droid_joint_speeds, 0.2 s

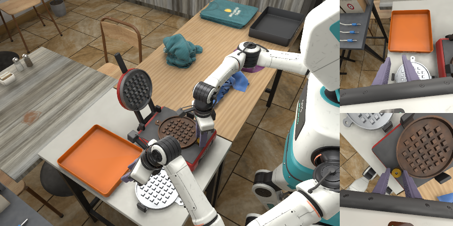R joints 91 1 -86 77 -90 95 -137, 452 58 899, 0 -1 -100, 55 -84 1, 38. L joints 62 47 -36 96 -126 93 27, 620 331 982, 57 -1 -82, -2 -100 0, 36. Torso joints 300. Base. Camera 298 689 1770, 27 -61 -74, -93 -37 -4

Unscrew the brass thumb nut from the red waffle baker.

[0.00, -0.01, -0.01, -0.02, 0.01, 0.00, 1.91, 0.70, 0.00, 0.00, 0.00, 0.00, 0.00, 0.00, 0.00, 0.72, 0.000, 0.000, 0.000, 0.00]
